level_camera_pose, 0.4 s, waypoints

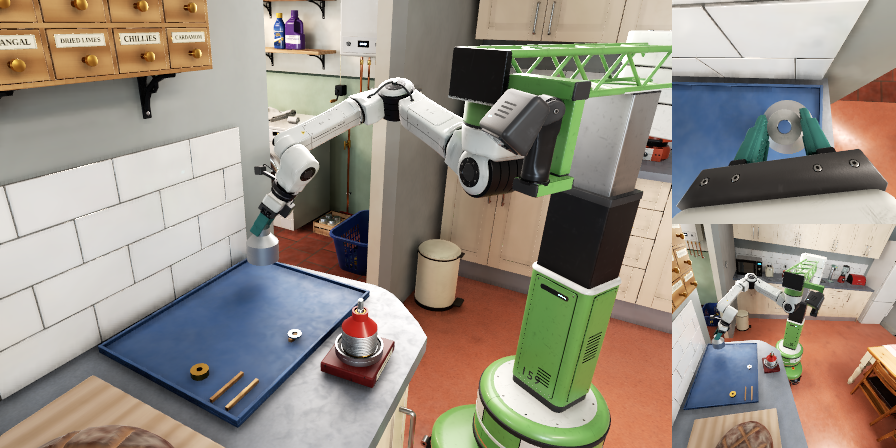R -201 522 1181, -51 84 17, 32 0 95, 44. Base. Camera 689, 0 40 92, 100 -1 0
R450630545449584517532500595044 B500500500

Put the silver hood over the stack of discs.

R471620517449584518532500595034
